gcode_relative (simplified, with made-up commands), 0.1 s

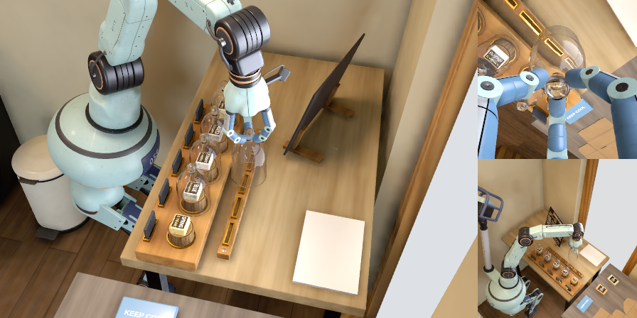R 395 -282 261, 5 6 -100, 30 -95 -4, 18, tips 0 -18 145, 15 9 146, -14 8 145. Base. Camera 555 -1059 1013, -16 67 -72, 97 23 0

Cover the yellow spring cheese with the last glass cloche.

G91 G1 X-17.5 Y-18.5 Z3.9 A0.1 B0.2 C1.8 S3.0
